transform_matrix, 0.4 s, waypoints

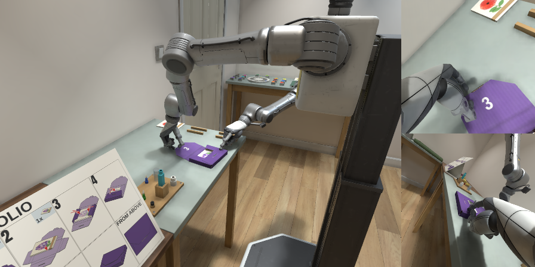R 418 -118 805, 18 31 -93, 45 82 36, 0, tips 27 86 102, 31 119 131, 5 43 70, -11 41 63. L 634 15 818, -44 5 -90, -89 10 44, 15, tips 16 -29 122, 18 -73 123, 6 -47 80, -11 -43 71. Base. Camera 61 962 1398, 39 -82 -41, -90 -43 1
right matrix: -0.877 0.448 0.176 0.418 0.481 0.819 0.312 -0.118 -0.004 0.359 -0.934 0.805; gripper: 0.000; thumb: 0.027 0.086 0.102; index: 0.031 0.119 0.131; middle: 0.005 0.043 0.070; ring: -0.011 0.041 0.063
left matrix: -0.109 -0.893 -0.436 0.634 -0.994 0.097 0.049 0.015 -0.001 0.439 -0.899 0.818; gripper: 0.015; thumb: 0.016 -0.029 0.122; index: 0.018 -0.073 0.123; middle: 0.006 -0.047 0.080; ring: -0.011 -0.043 0.071
base: 0.000 0.000 0.000

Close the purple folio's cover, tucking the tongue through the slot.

right matrix: -0.877 0.447 0.175 0.418 0.480 0.821 0.309 -0.118 -0.005 0.355 -0.935 0.802; thumb: 0.028 0.085 0.103; index: 0.031 0.116 0.132; middle: 0.005 0.043 0.069
left matrix: -0.109 -0.894 -0.436 0.613 -0.994 0.097 0.049 0.019 -0.002 0.438 -0.899 0.815; thumb: 0.016 -0.028 0.123; index: 0.018 -0.072 0.123; ring: -0.011 -0.043 0.072
